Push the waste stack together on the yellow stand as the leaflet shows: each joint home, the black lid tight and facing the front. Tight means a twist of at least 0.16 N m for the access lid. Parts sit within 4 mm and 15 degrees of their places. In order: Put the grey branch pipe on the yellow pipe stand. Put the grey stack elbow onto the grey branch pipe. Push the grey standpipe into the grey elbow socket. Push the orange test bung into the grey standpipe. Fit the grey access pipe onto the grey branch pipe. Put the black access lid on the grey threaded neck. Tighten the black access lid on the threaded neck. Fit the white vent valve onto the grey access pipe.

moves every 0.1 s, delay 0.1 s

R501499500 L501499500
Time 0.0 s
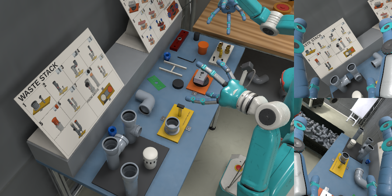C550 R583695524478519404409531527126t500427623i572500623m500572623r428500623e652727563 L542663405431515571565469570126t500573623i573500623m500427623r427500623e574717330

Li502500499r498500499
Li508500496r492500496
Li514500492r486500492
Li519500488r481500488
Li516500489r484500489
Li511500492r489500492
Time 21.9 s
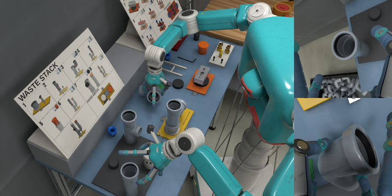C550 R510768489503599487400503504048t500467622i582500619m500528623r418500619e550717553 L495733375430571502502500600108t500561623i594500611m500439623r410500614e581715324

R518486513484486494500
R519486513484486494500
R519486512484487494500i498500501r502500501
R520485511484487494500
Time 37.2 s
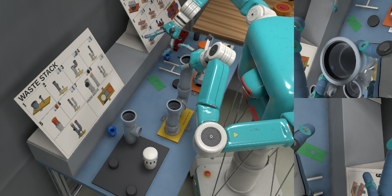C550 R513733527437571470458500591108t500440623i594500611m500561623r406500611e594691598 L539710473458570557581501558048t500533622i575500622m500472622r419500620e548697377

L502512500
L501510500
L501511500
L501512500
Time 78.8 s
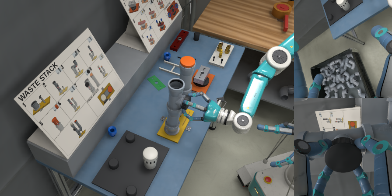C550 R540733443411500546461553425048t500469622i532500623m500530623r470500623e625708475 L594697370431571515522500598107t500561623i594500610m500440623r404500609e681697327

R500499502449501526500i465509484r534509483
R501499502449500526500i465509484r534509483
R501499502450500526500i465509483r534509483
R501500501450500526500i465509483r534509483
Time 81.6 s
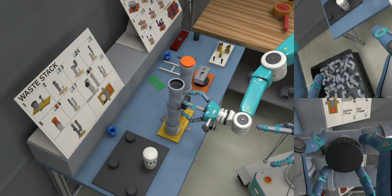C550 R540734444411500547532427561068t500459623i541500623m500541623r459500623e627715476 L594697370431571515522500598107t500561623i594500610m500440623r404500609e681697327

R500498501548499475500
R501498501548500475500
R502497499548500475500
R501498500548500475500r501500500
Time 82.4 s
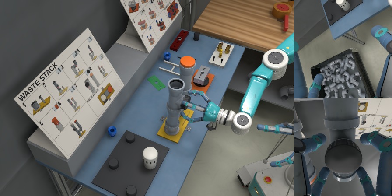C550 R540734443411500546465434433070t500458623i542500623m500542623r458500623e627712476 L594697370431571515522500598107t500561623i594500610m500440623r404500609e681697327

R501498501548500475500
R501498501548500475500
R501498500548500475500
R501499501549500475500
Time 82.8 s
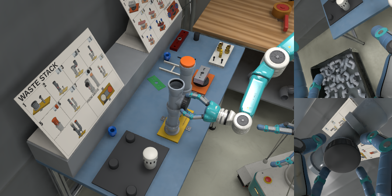C550 R540734444411501546454509412070t500458623i542500623m500542623r458500623e626710476 L594697370431571515522500598107t500561623i594500610m500440623r404500609e681697327

R501499500549500475500
R501498500548500475500
R502498500548500475500
R501498501548499475500
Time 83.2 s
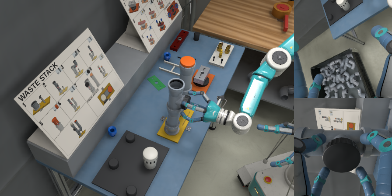C550 R540734443411501546471578444070t500458623i542500623m500542623r458500623e626709475 L594697370431571515522500598107t500561623i594500610m500440623r404500609e681697327

R501499501548499475500
R501498500548500475500
R501498500549500475500
R501498500549499475500
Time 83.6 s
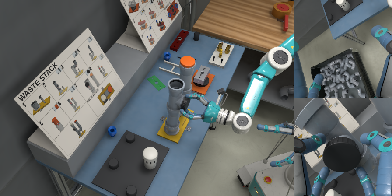C550 R540734444412501547506599511070t500458623i542500623m500542623r458500623e626708474 L594697370431571515522500598107t500561623i594500610m500440623r404500609e681697327

R501499501548499475500
R501499500548500475500
R501498500549500475500
R501498500549499475500e500493497
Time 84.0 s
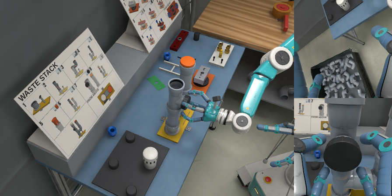C550 R540734444412501547538560571070t500458623i542500623m500542623r458500623e626706474 L594697370431571515522500598107t500561623i594500610m500440623r404500609e681697327

R501498501545499477500
R501499500528500486500
R501499500510500494500
hold
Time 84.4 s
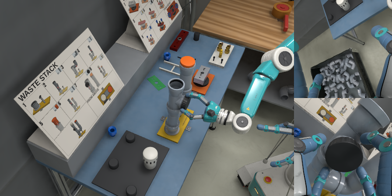C550 R540734443411500546546505589070t500458623i542500623m500542623r458500623e626705472 L594697370431571515522500598107t500561623i594500610m500440623r404500609e681697327

R501497501500500500500
R501498501
R501498501499500501500t500504500i496500500m500496500r504500500
R501499501494500503500t500512500i488500500m500488500r512500500
R501499500488500506500t500512500m500488500r512500500
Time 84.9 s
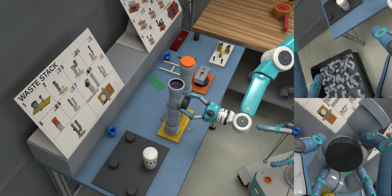C550 R540734444411501546546505589070t500459623i542500623m500541623r458500623e626704473 L594697370431571515522500598107t500561623i594500610m500440623r404500609e681697327

R501498500476501513500t500512500i488500500m500488500r512500500
R501498500464501519500t500504500i501500500m500488500r512500500
R501499501458500522500t500504498i494500498m500494498r504500498
R501499501457500522500t500510496i485500495m500486494r511500495
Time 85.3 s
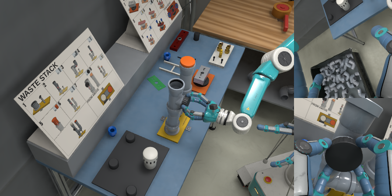C550 R540734443411500546542542580051t500468624i535500624m500532624r470500624e627706473 L594697370431571515522500598107t500561623i594500610m500440623r404500609e681697327

R501498501457500522500t500516494i477500492m500480491r517500492
R502499501457500522500r518500493
R502499501457501522500
R502499500456501522500i480500494
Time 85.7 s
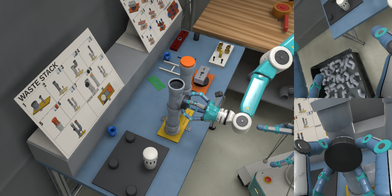C550 R539734444411500546519591537049t500468623i533500623m500531623r470500623e625706474 L594697370431571515522500598107t500561623i594500610m500440623r404500609e681697327

R502499500457500522500
R502499500457500522500
R502499500457500522500
R502499500457500522500
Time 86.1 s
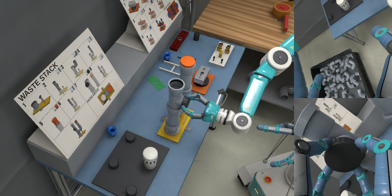C550 R539734443411500546487596475049t500468623i533500623m500531623r470500623e626708474 L594697370431571515522500598107t500561623i594500610m500440623r404500609e681697327

R501499500457500522500
R501499499456501522500
R501499499456500522500
R501499499457500521500
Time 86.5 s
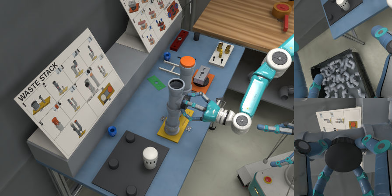C550 R539733443412500547460553425049t500469623i533500623m500531623r470500623e627710474 L594697370431571515522500598107t500561623i594500610m500440623r404500609e681697327

R501499499457500521500
R501499498457500522500
R501498498456500522500
R501498498456500521500i480499493m501481493r517499494
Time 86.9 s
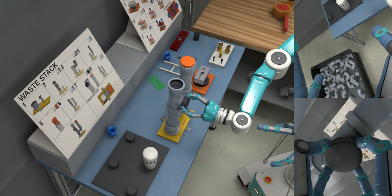C550 R539733444412501547453486413049t500468623i533500623m500531623r470500622e627711474 L594697370431571515522500598107t500561623i594500610m500440623r404500609e681697327

R501498498457500521500
R501497498457501522500i480499493m501481493r517499494
R501497497456501522500i480499493m501481493r517499494
R501497497456500522500i480499493m501481493r517499494
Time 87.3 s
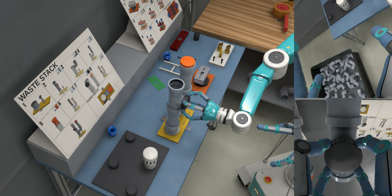C550 R539733444412503548467425443049t500468623i533500623m500531623r470500622e627712475 L594697370431571515522500598107t500561623i594500610m500440623r404500609e681697327

R502497497457499522500i480498493m501481493r517498494
R502496497457500522500i480498493m501481493r517498494
R501496497457500522500i480498493m501481493r517498494
R502496497456500522500i480498493m501482493r517498494
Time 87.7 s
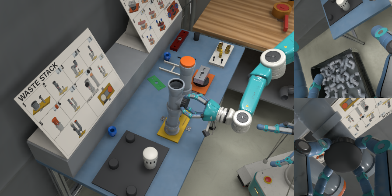C550 R539733444412504547496400502049t500468623i533500623m500530623r470500622e626713477 L594697371431571515522500598107t500561623i594500610m500440623r404500609e681697327

R502496497456499522500i480498493m501482493r517498494
R502495497457500523500i480498493m501482494r517498494
R502495497457500523500i481498493m501481494r517498494
R502495498458500522500i481498493m501482494r517498494
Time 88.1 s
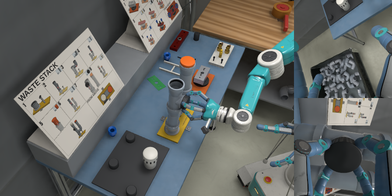C550 R539734444411504545527425560049t500468623i532500623m500530622r470500622e625716479 L594697371431571515522500598107t500561623i594500610m500440623r404500609e681697327

R502495498471499515500i481498494m501481494r518498494
R502495498488499507500i481498494m501481494r518497494
Ri481497494m501481494r518497494
Ri481497494m501481494r518497494
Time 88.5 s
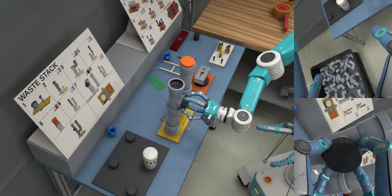C550 R539734444410503544540462584049t500468623i532500623m500531622r470500623e626718480 L594697370431571515522500598107t500561623i594500610m500440623r404500609e681697327

R502498500500500500500i481497494m501481494r518497494
Ri481497494m501481494r518497494
Ri481497494m501481494r518497494
Ri480497493m501481494r517497494
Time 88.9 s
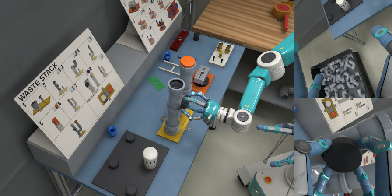C550 R539734444410503544540462583049t500468623i532500623m500531623r470500623e626718480 L594697370431571515522500598107t500561623i594500610m500440623r404500609e681697327

R501498501500500500500i480497494m501481494r517497494
Ri480497494m501481494r517497494
Ri480497494m501482494r517497494
Ri480497493m501482494r517497494
Ri480497493m501482494r517497494
R502497500t500509497i489498497m500490497r510498497
R502495499498499501500t500501500i499500500m500499500r501500500
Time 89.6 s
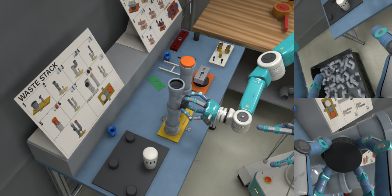C550 R539734444411502545541462583049t500468623i533500623m500531623r470500623e626718479 L594697370431571515522500598107t500561623i594500610m500440623r404500609e681697327

R502494498t500499500i501500500m500501500r499500500
R502494498498499501500t500497500i503500500m500502500r498500500
R502496499504499498500t500497500i504500500m500503500r498500500
R501498500516499493500t500493499i508500500m500508500r495500499
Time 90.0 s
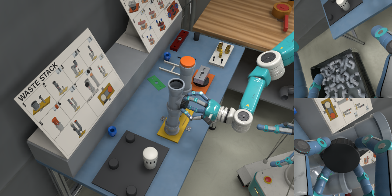C550 R539733443410503544540464584054t500465623i534500623m500533623r464500624e626718480 L594697370431571515522500598107t500561623i594500610m500440623r404500609e681697327

R501499500528499486500t500493500i507500500m500509500r493500499
R502499500537499481500i506500500r492500499
R501498500543499480500r496500500
R501498500545498479500
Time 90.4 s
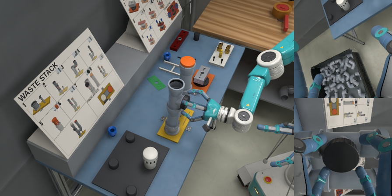C550 R539733443410503544526424559069t500458623i541500623m500541623r458500623e625717480 L594697370431571515522500598107t500561623i594500610m500440623r404500609e681697327

R501499500545498478500
R501499501545499478500
R501498501544499479500
R501498500544499479500
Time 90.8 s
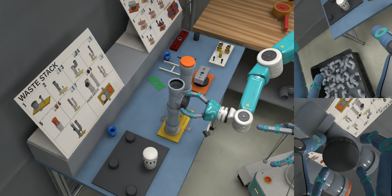C550 R539733443410503543496400498070t500458623i542500623m500542623r457500623e624715481 L594697370431571515522500598107t500561623i594500610m500440623r404500609e681697327

R501498500545499478500e498492498
R501499500545499478500
R501498501545498479500
R501499500545498479500
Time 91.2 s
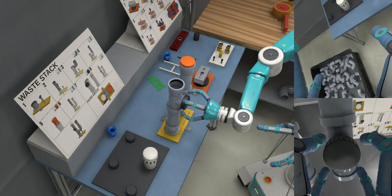C550 R539733443410503544468428438070t500458623i542500623m500542623r457500623e624713480 L594697370431571515522500598107t500561623i594500610m500440623r404500609e681697327

R501498500545499478500
R501498500545499478500
R501498500544499479500
R501499501545499479500
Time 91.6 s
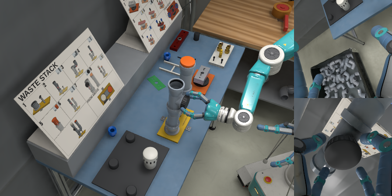C550 R539733443410503543457494410070t500458623i542500623m500542623r457500623e623711480 L594697370431571515522500598107t500561623i594500610m500440623r404500609e681697327

R501498500537499483500
R501498500519499491500
hold
hold
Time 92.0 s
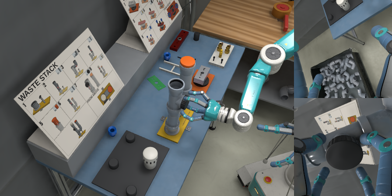C550 R539733443410502543461539417070t500458623i542500623m500542623r457500623e623709479 L594697370431571515522500598107t500561623i594500610m500440623r404500609e681697327

Rt500504500i497500500m500497500r503500500
R501498501495501502500t500512500i488500500m500488500r512500500
R501498501489501505500t500512500
R501499500477501511500t500513500i488500500m500488500r512500500
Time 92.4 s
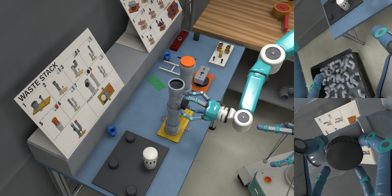C550 R539733443410503544460534415059t500465624i537500623m500536623r463500623e623709479 L594697370431571515522500598107t500561623i594500610m500440623r404500609e681697327

R501498500465501517500t500509500i501500500m500492500r512500500
R501498500459501520500t500503499i497500499m500498499r502500500
R500498500458501521500t500508496i488500496m500490496r507500497
R500498499457501521500t500514494i478500493m500482493r513500494
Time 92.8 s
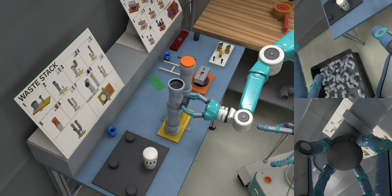C550 R539733444410503544457479412052t500468624i536500624m500533623r470500624e623711480 L594697370431571515522500598107t500561623i594500610m500440623r404500609e681697327

R501498499457501521500t500517494i477500493m500479493r518500493
R502497499457501521500t500517494m500481494r517500494
R502497499458501520500i479500493
R502497499458501520500t500516494
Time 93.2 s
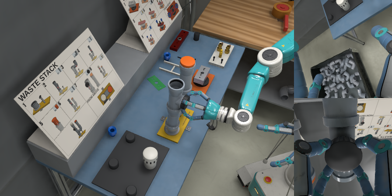C550 R539733444410503544471421446049t500468623i533500623m500531622r471500622e624714480 L594697370431571515522500598107t500561623i594500610m500440623r404500609e681697327

R502497498457501521500
R502496498457501521500
R502496499458501520500
R501498500502500499500
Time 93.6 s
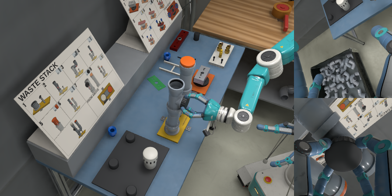C550 R539734444410503544499400503050t500468623i533500623m500531622r470500622e625716481 L594697370431571515522500598107t500561623i594500610m500440623r404500609e681697327

hold
hold
hold
hold
R502498500495500502500
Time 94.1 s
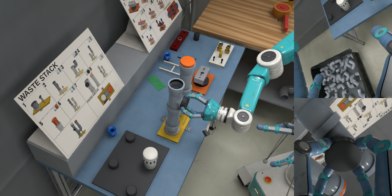C550 R539734444410502544495400494049t500468623i533500623m500531622r470500622e625717480 L594697370431571515522500598107t500561623i594500610m500440623r404500609e681697327

R502498500489500505500i480499493m501482494r517499494
R501498500486500506500i480499493m501482494r517499494
R501498500486500506500i480498493m501482494r517498494
R502498500491500504500i480498493m501482494r517498494
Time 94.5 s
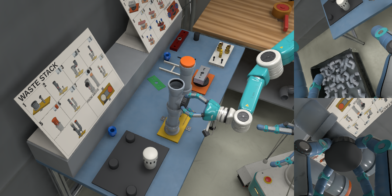C550 R539734444410502544501400506049t500468623i533500623m500531622r470500622e625717481 L594697370431571515522500598107t500561623i594500610m500440623r404500609e681697327

Ri480498493m501482494r517498494
R501497500i480498493m501482494r517498494
Ri479498493m501482494r517498494
Ri479498493m501482494r517498494
Ri480498493m501482494r517498494
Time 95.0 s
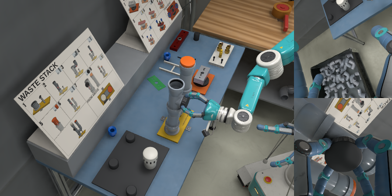C550 R539734444410502544504401513050t500468623i533500623m500531622r470500622e625717481 L594697370431571515522500598107t500561623i594500610m500440623r404500609e681697327

Ri480498493m501482494r517498494
R502496500i480498493m501482494r517498494
Ri480498494m501482495r517498494
Ri480498493m501482495r517498494
Ri480497493m501482495r517497494
Rt500517494i480497493m501482495r517497494
Rt500509498i489499498m501491498r509499498
R501496499497500501500t500501500i499500500m500499500r501500500
Rt500499500i501500500m500501500r499500500
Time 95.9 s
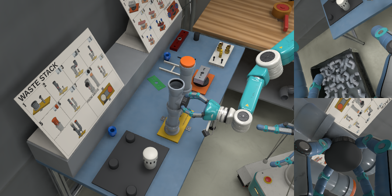C550 R539734444410502544504401513050t500468624i533500623m500531622r470500622e625717481 L594697370431571515522500598107t500561623i594500610m500440623r404500609e681697327

R501497500497500501500t500498500i503500500m500503500r498500500
R503498499t500498499i504500500m500505500r497500500
R507498498500500500500t500494499i508500500m500509500r491500500
R513498495501500499500t500484499i515500500m500516501r481500500
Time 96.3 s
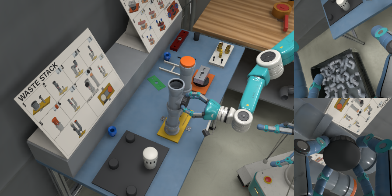C550 R540733444410502544505401515057t500463624i536500623m500533622r467500623e625717481 L594697370431571515522500598107t500561623i594500610m500440623r404500609e681697327

R518499493t500475498i522500500m500523501r475500500
R523499494499499498500t500480499m500521500r479500500
R530499497497497495500t500490500e492508522
R532498508494494492500
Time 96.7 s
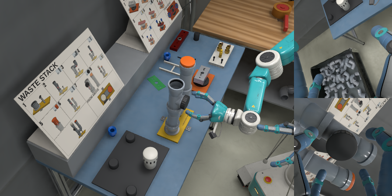C550 R547733441410503543503401515099t500441623i555500624m500554624r445500624e625719483 L594697370431571515522500598107t500561623i594500610m500440623r404500609e681697327

R529497521493493491500
R524496532493493491500m500501500
R520496539493492490500i501500500
R518496544493491489500e495508561
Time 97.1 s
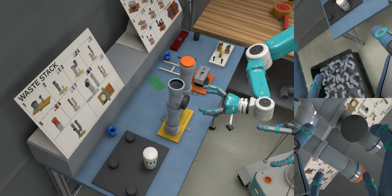C550 R559733448407519533489404524107t500439623i559500623m500560623r440500623e619724501 L594697370431571515522500598107t500561623i594500610m500440623r404500609e681697327

R515495547493491489500e499505562
R513495547493491489500e503504561
R510496547492491488500e508503560
R509496546492492489500e512500558
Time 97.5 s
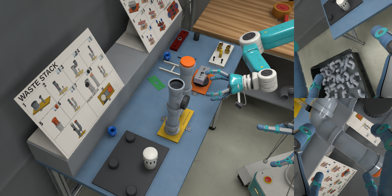C550 R565732466409537517469410531108t500439623i560500623m500560623r440500623e618727527 L594697370431571515522500598107t500561623i594500610m500440623r404500609e681697327

R508496541494492491500e515498552
R506496534495493492500e515495544
R504496526496495494500
R503497518497497495500
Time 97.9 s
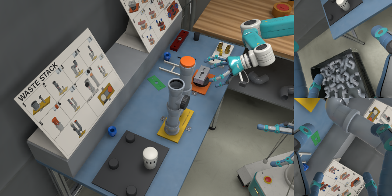C550 R569731483414551502452419535108t500439623i560500623m500560623r440500623e624726550 L594697370431571515522500598107t500561623i594500610m500440623r404500609e681697327

R502498509
hold
R501499500500500500500
hold
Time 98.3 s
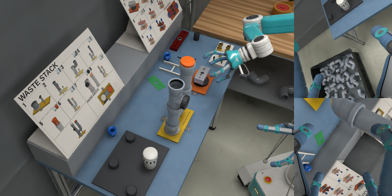C550 R569731487417555498448422535108t500439623i560500623m500560623r440500623e627725556 L594697370431571515522500598107t500561623i594500610m500440623r404500609e681697327

B501500498
B508500488
B520499471
R498500501 L497500501 B531498453
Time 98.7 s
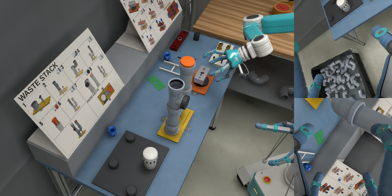C550 R569730489416555499449422536108t500439623i560500623m500560623r440500623e626725556 L591696372431570517523500597107t500561623i594500610m500440623r404500609e678697327

R497501502 B540498441
L499499501 B545496435
R500499501 B545494438
B543492450
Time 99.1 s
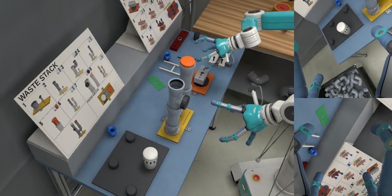C550 R561731513418555516457422546108t500439623i560500623m500560623r440500623e630725566 L559697394436571530542500591107t500561623i594500610m500440623r404500609e641697331

B537491468
R501498498 B527489485
R502497497 L503498498 B514488503
hold
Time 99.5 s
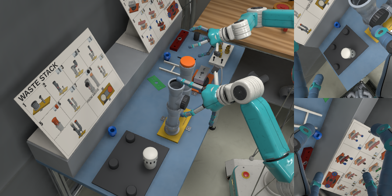C550 R556731531421555528464423552108t500439623i560500623m500560623r440500623e635725574 L537697413441571539555500583107t500561623i594500610m500440623r404500609e605697341

hold
hold
R499500502
hold
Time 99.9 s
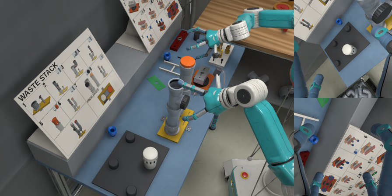C550 R554731527420555525462423551108t500439623i560500623m500560623r440500623e630725573 L539697408440571537552500585107t500561623i594500610m500440623r404500609e607697339

hold
hold
hold
hold
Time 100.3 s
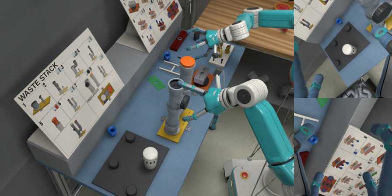C550 R553731527420555525462422550108t500439623i560500623m500560623r440500623e630725573 L539697408440571537552500585107t500561623i594500610m500440623r404500609e607697339

L500500500 B500500500
L497508499500499500500
L491519499500498500500
L488528497500497500500
